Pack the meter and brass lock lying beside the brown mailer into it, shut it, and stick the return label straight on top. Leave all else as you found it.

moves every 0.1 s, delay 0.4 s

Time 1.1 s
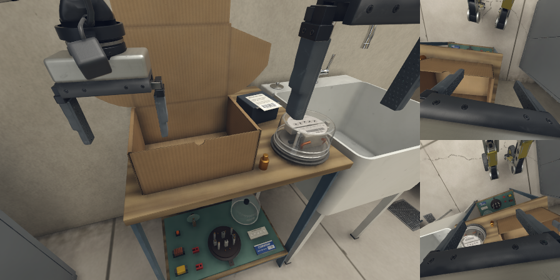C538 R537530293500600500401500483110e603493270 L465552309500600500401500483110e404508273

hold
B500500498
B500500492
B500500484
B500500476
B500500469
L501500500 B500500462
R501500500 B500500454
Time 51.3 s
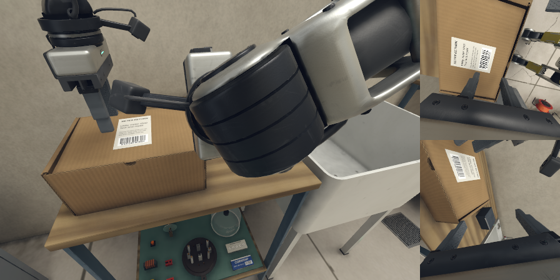C538 R495542320476543587489409541109e571488289 L452549319500600501525500403046e401506269

hold
R500500500
hold
hold
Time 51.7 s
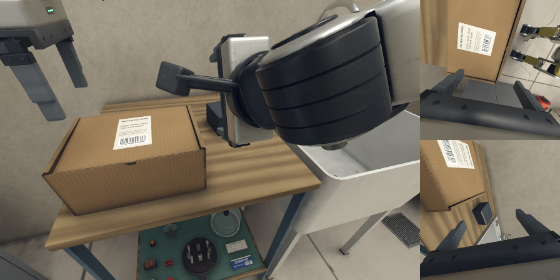C538 R503539323476542587489409541109e583491286 L444537315500600500525500403110e397503263

hold
hold
hold
hold
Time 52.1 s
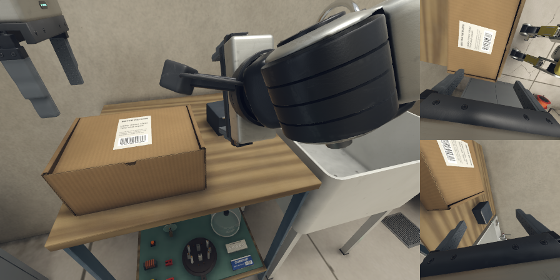C538 R504539323477542587489409541109e584491286 L443537315500600500525500403110e397502263

hold
hold
hold
hold
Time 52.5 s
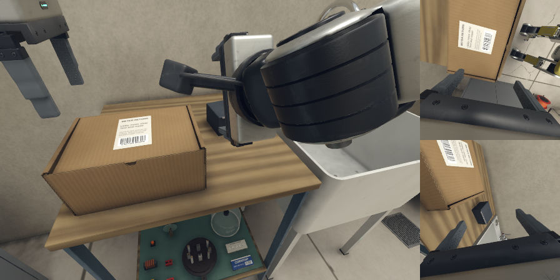C538 R504539323477542587489409541109e584491286 L443537315500600500525500403110e397502263

done
